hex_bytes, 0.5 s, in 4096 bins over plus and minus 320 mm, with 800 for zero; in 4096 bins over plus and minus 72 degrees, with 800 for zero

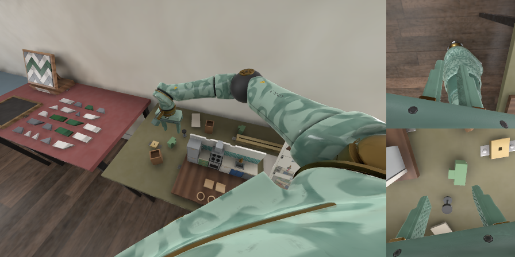R -106 506 414, 1 100 -1, -97 1 25, 60. L -504 364 -13, 0 100 -1, 55 1 83, 20. Base. Head -26 50. Camera 668, 0 77 64, 100 0 0

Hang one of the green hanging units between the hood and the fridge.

7FC83A9A48007FD98573F800800800800800800D1A800800800800800
